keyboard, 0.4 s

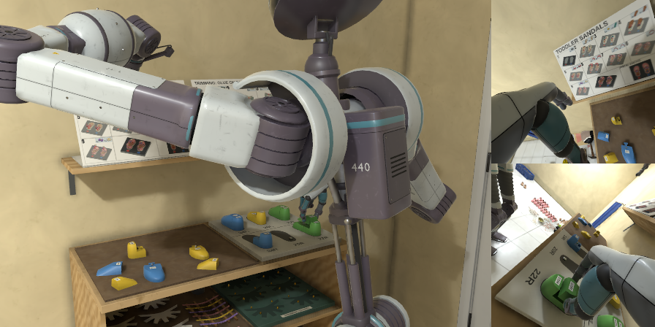R 252 608 1758, -11 98 14, -87 -3 -50, 22, tips 21 27 153, 23 85 154, 9 55 80. L -348 168 1349, 0 100 0, 77 0 -64, 119, tips 22 14 152, 30 -130 154, 6 -130 154. Camera 688, 0 22 98, 100 0 0

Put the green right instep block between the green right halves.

R> d3 f3 s6 i1 q1 x15
